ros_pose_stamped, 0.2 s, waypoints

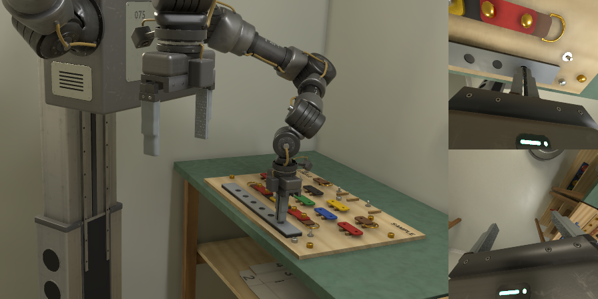R 485 -407 425, 0 0 -100, 0 100 0, 110. L 335 296 44, 0 0 -100, 82 -57 0, 5. Base. Camera 941 -1050 627, -49 83 -27, 85 52 5
right_pose: {position: {x: 0.4853, y: -0.4066, z: 0.4248}, orientation: {x: 0.000, y: 1.000, z: 0.000, w: 0.000}}
right_gripper: {position: 0.1100}
left_pose: {position: {x: 0.3348, y: 0.2961, z: 0.0435}, orientation: {x: -0.885, y: -0.465, z: 0.002, w: 0.000}}
left_gripper: {position: 0.0054}
base: {forward: 0.0000, left: 0.0000, turn_left: 0.000}

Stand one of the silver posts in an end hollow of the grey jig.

right_pose: {position: {x: 0.4854, y: -0.4067, z: 0.4247}, orientation: {x: 0.000, y: 1.000, z: 0.000, w: 0.000}}
left_pose: {position: {x: 0.3349, y: 0.2961, z: 0.0375}, orientation: {x: -0.885, y: -0.465, z: 0.001, w: 0.000}}
left_gripper: {position: 0.0000}
